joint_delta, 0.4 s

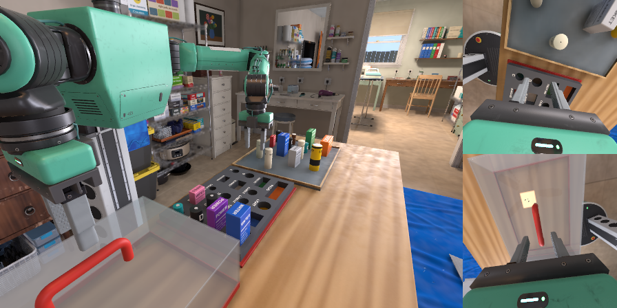R joints 86 97 -87 131 -90 88 -42, 364 -461 409, 0 1 -100, -97 25 0, 46. L joints 87 39 -102 119 81 -79 -17, 473 131 321, 0 0 -100, 99 -14 1, 45. Torso joints 663. Camera 627 -613 608, -29 88 -39, 95 31 -1

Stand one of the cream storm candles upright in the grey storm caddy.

R500500500500500500500500 L497585502459509507392500
